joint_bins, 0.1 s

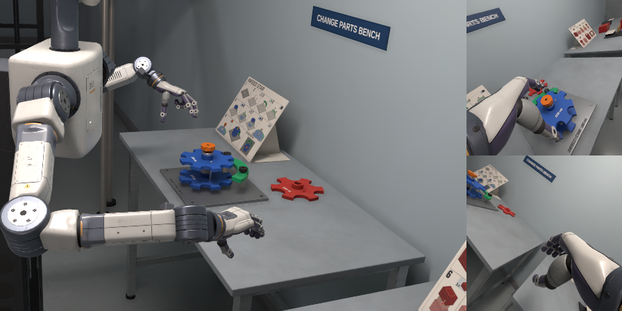R joints 16 60 -15 93 116 -50 -61, 559 -320 213, 31 40 -86, 53 68 50, 56, tips 15 11 125, 21 82 126, 4 82 125, -12 83 122, -27 85 109. L joints -48 36 68 126 98 -67 -18, 307 460 260, 25 -31 -92, -96 8 -28, 96, tips 15 12 123, 24 -106 124, 6 -106 125, -10 -40 66, -21 -39 59. Torso joints 831. Base. Camera 548 -1542 887, -2 94 -35, 100 5 8

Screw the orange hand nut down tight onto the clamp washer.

128 128 128 128 128 128 128 148 128 128 128 128 128 128 128 128 128 128 128 128 128 128 128 128 120 128 130 128 131 127 255 128 128 128 128 128 128 128 128 128 128 128 128 128 128 128 128 128 128 128
